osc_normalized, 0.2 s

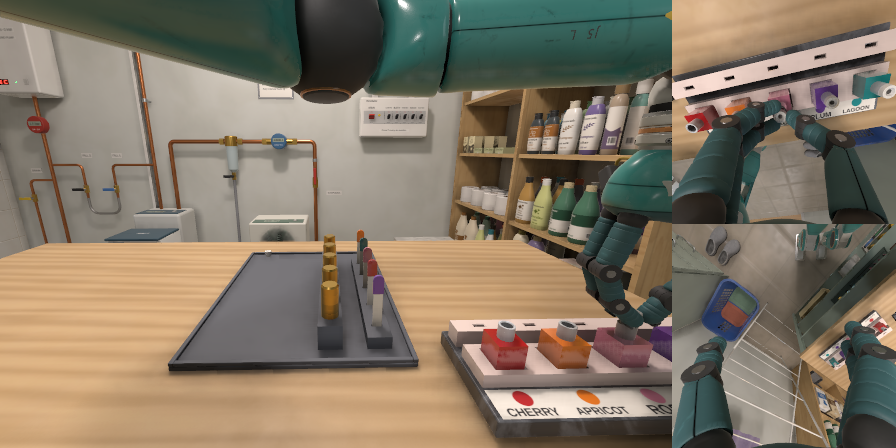R 329 -270 377, 0 0 -100, 0 100 0, 126, tips 0 -75 146, 12 74 147, -12 74 147. L 553 37 93, 0 0 -100, 52 -85 0, 4, tips 0 10 146, 12 -11 148, -12 -11 147. Base. Head 45 14. Camera 174 66 238, 68 69 -25, 71 -70 0

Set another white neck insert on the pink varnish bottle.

[0.000, 0.000, 0.000, 0.000, 0.000, 0.000, -1.00, 0.000, 0.000, 0.000, 0.000, 0.000, 0.000, 0.000, 0.000, 0.000, 0.001, 0.003, -0.042, 0.000, 0.000, 0.000, 1.00, 0.000, 0.000, 0.000, 0.000, 0.000, 0.000, 0.000, 0.000, 0.000, 0.000, 0.000, 0.000, 0.000, 0.000]
